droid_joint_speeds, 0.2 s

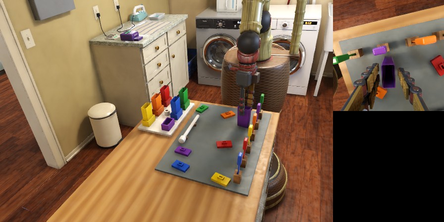R joints -1 7 34 105 0 34 -74, 505 9 99, 0 0 -100, 97 -25 0, 42. Torso joints 261. Base. Camera 1490 108 708, -77 -36 -53, -36 93 -10

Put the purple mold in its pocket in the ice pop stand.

[-0.01, 0.01, 0.00, 0.00, 0.00, 0.00, 0.01, 0.84, 0.000, 0.000, 0.000, 0.00]
